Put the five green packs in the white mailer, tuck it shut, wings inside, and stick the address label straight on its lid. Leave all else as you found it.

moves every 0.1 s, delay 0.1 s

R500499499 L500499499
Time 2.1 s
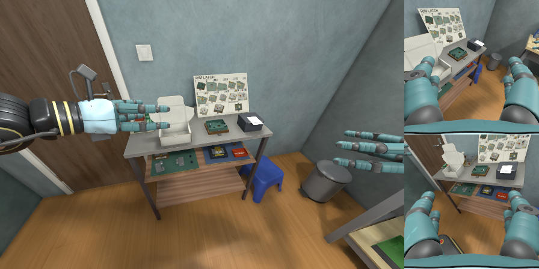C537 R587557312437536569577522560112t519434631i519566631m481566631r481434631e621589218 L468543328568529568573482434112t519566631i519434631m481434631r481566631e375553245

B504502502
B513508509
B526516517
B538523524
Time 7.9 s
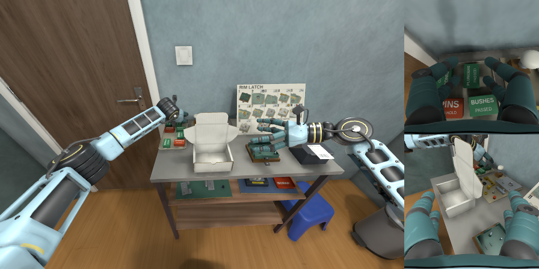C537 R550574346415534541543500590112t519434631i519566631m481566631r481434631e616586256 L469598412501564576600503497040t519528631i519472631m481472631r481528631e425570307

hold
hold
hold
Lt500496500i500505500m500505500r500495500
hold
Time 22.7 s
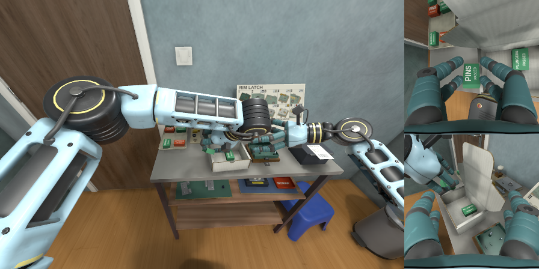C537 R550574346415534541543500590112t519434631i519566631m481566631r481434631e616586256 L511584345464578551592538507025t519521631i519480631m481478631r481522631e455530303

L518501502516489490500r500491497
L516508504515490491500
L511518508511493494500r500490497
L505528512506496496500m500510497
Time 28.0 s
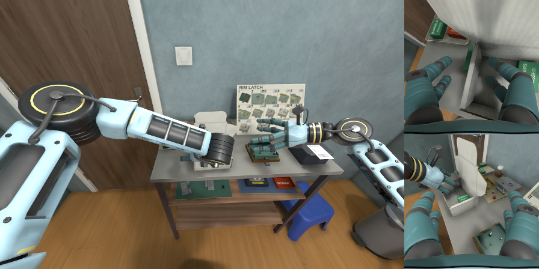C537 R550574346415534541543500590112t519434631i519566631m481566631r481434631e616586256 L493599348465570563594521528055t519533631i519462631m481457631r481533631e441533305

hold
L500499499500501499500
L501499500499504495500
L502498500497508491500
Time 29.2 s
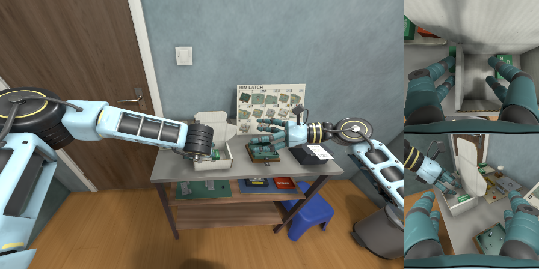C537 R550574346415534541543500590112t519434631i519566631m481566631r481434631e617586256 L499598349499579561600497506051t519533631i519467631m481466631r481534631e427535304

L519500501e519499503
L515496500
L506486498
L495475497
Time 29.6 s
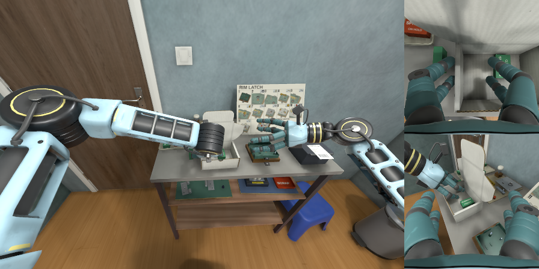C537 R550574346415534541543500590112t519434631i519566631m481566631r481434631e616586256 L506598349499579561600497506051t519533631i519467631m481466631r481534631e434534305

L486467497502500499500
L476468498503500498500
L463480501506499497500
L455493502507498496500
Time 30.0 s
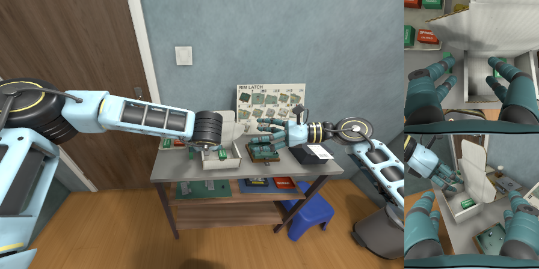C537 R550573346415534541543500590112t519434631i519566631m481566631r481434631e616586256 L503588349500578563600496506050t519533631i519467631m481466631r481534631e428530303

L457500503507497496500
L467502502505498497500e470504488
L482501500503499498500
hold
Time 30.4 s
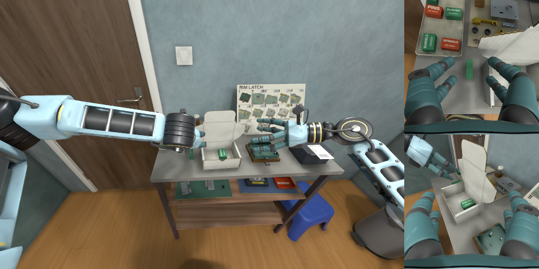C537 R551573346415534541543500590112t519434631i519566631m481566631r481434631e617586256 L489586350502572569599490508050t519533631i519467631m481466631r481534631e414532298

hold
hold
L499511503500499501500
L498522506
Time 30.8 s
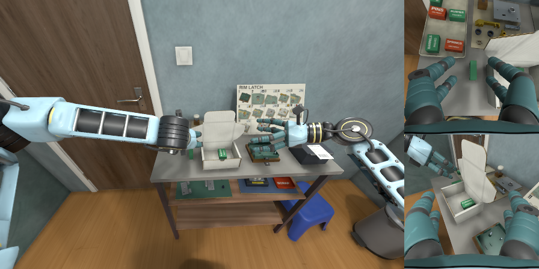C537 R550574346415534541543500590112t519434631i519566631m481566631r481434631e616586256 L487587350502572570599489508050t519533631i519467631m481466631r481534631e412532297

L498529510
L498527512
L496522511
L494515509
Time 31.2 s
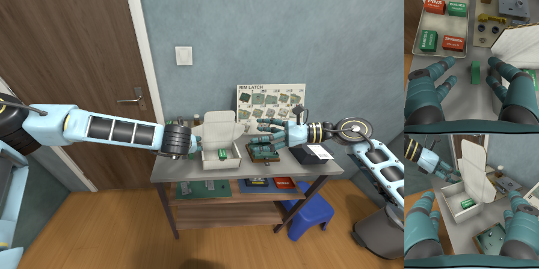C537 R550574346415534541543500590112t519434631i519566631m481566631r481434631e616586256 L486595353501572570599490509050t519533631i519467631m481466631r481534631e414535299

L491507505
L489500501
L488496499
L488494498500499500500r500499500
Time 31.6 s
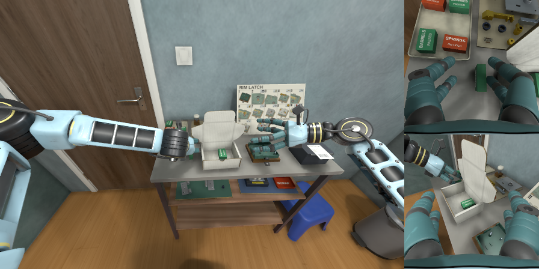C537 R550574346415534541543500590112t519434631i519566631m481566631r481434631e616586256 L484599356501572570599490509050t519533631i519467631m481466631r481534631e412538299

L493493497498499502500
L499491496496499505500
L505490495494499507500
L508489495494499508500
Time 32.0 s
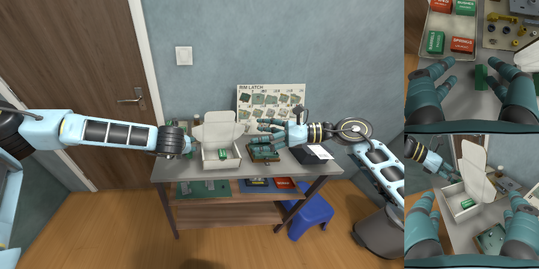C537 R550574346415534541543500590112t519434631i519566631m481566631r481434631e617586256 L481597355499573568599492510050t519533631i519467631m481466631r481533631e410537298

L507492495496499506500
hold
hold
hold
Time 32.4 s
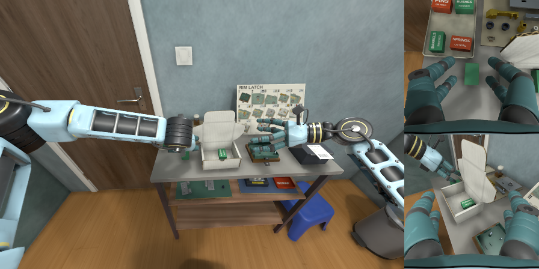C537 R550574346415534541543500590112t519434631i519566631m481566631r481434631e616586256 L483594354493576564599501511050t519533631i519467631m481466631r481533631e415534300

L499504500497502499500t500495500i500505500m500505500r500495500
L500508501494504499500e498502500
L500513501493505499500t500499500i500501500m500502500r500499500
L499515500494504499500t500496499i500506499m500506499r500494499
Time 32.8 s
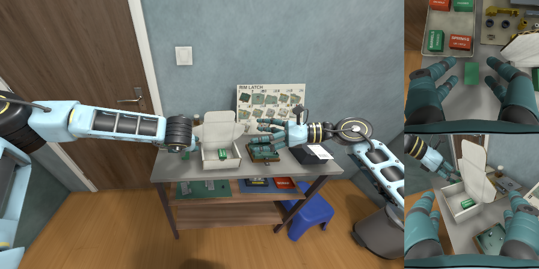C537 R550574346415534541543500590112t519434631i519566631m481566631r481434631e616586256 L483595354494578562600500509044t519530631i519469631m481469631r481530631e415534300

L499516499t500499500i500501500m500501500r500499500
L499515499t500496499i500506499m500506499r500494499
L499510499t500501500i500500501m500500501r500501500
L500505499t500501500i500499500m500499500r500501500
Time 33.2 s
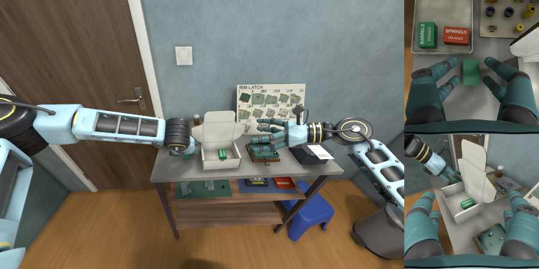C537 R550574346415534541543500590112t519434631i519566631m481566631r481434631e616586256 L484601354497582558600500505039t519527631i519472631m481472631r481527631e414536300

Li500498500m500498500
Li500499500m500499500
hold
Lt500496500i500505500m500505500r500496500
hold
